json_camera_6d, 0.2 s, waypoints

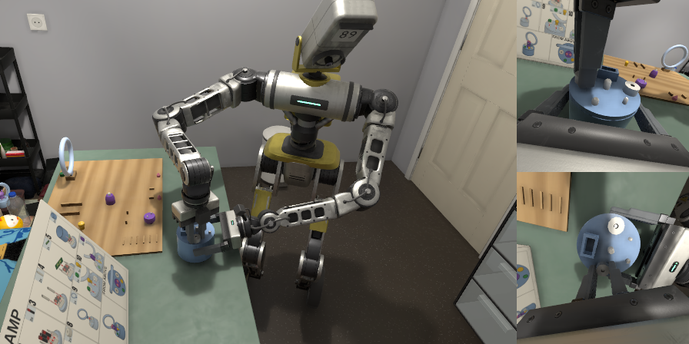R -166 171 990, -9 82 56, 79 -29 55, 22. L -173 184 1042, -97 21 -9, -20 -56 80, 103. Base. Camera 798, 9 -82 -56
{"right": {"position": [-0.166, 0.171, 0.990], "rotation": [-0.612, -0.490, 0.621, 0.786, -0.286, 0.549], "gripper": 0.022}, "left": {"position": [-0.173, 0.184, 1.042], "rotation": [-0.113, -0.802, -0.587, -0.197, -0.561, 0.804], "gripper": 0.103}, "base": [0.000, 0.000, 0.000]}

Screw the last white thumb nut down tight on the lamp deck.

{"right": {"position": [-0.167, 0.171, 0.989], "rotation": [-0.157, -0.558, 0.815, 0.983, -0.012, 0.181], "gripper": 0.018}, "left": {"position": [-0.174, 0.183, 1.042], "rotation": [-0.115, -0.802, -0.587, -0.198, -0.560, 0.804], "gripper": 0.095}, "base": [0.000, 0.000, 0.000]}
